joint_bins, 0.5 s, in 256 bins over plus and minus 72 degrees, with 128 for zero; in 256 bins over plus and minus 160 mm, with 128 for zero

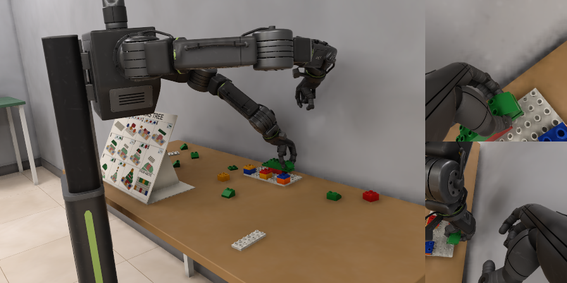R joints 90 35 -97 72 121 -58 -53, 595 -114 252, 1 0 -100, 17 99 0, 28, tips 13 11 90, 13 67 91, 5 37 62, -8 34 55, -18 33 50. L joints 74 0 -115 65 42 -66 109, 578 -27 49, 2 -2 -100, -95 -32 -1, 26, tips 13 -19 104, 20 -58 105, 6 -58 105, -9 -36 47, -18 -35 43. Torso joints 767. Base. Camera -147 -1202 506, 35 90 -25, 92 -38 -8

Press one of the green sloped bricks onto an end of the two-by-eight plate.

128 128 128 127 128 128 128 89 128 128 128 128 128 128 128 128 128 128 128 128 128 128 128 126 127 128 124 127 130 127 33 129 121 123 128 131 127 128 130 127 128 128 128 128 128 128 128 128 128 128
